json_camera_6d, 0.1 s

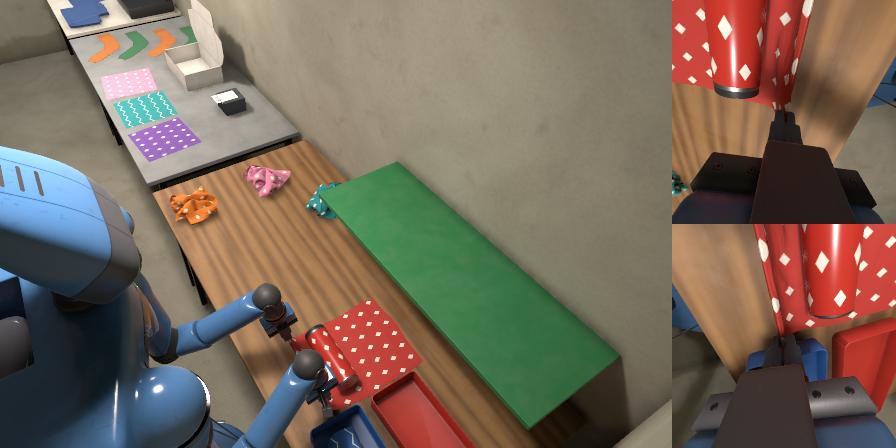R -33 474 1298, 14 62 78, 84 -49 23, 8. L -151 335 1429, 14 62 77, -84 49 -24, 3. Base. Camera 1348, 2 -70 -72
{"right": {"position": [-0.033, 0.474, 1.298], "rotation": [-0.522, -0.619, 0.587, 0.841, -0.488, 0.234], "gripper": 0.008}, "left": {"position": [-0.151, 0.335, 1.429], "rotation": [0.522, 0.612, -0.594, -0.841, 0.487, -0.238], "gripper": 0.003}, "base": [0.000, 0.000, 0.000]}

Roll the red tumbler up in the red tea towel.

{"right": {"position": [-0.012, 0.458, 1.299], "rotation": [-0.523, -0.619, 0.586, 0.836, -0.507, 0.211], "gripper": 0.008}, "left": {"position": [-0.130, 0.319, 1.431], "rotation": [0.522, 0.615, -0.591, -0.836, 0.505, -0.214], "gripper": 0.005}, "base": [0.000, 0.000, 0.000]}
